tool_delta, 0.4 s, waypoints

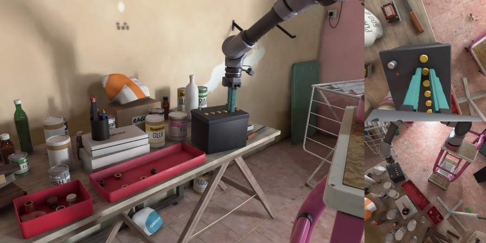R 207 338 1116, 0 100 0, 24 0 -97, 16. Camera 502, 0 34 94, 100 0 0

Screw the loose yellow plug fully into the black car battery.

R502500472500500502534
